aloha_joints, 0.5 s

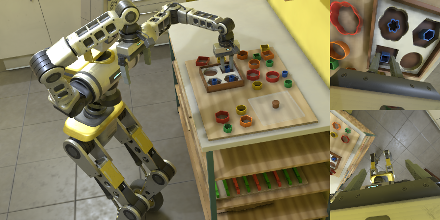R joints 160 28 -115 87 -31 107 -126, 315 -131 417, 0 0 -100, 0 -100 0, 110. L joints 120 97 -120 107 -93 91 -39, 325 488 48, 0 0 -100, -76 -65 0, 27. Torso joints 335. Base. Camera 1130 -1105 1247, -47 63 -62, 85 52 -11
[2.102, 1.696, -2.091, 1.860, -1.632, 1.595, -0.678, 0.25, 2.800, 0.482, -2.010, 1.512, -0.537, 1.876, -2.194, 1.00, 0.335, 0.000, 0.000, 0.000]

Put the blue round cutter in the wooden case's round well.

[2.118, 1.670, -2.036, 1.823, -1.594, 1.642, -0.667, 0.25, 2.800, 0.482, -2.010, 1.511, -0.537, 1.876, -2.194, 1.00, 0.335, 0.000, 0.000, 0.000]
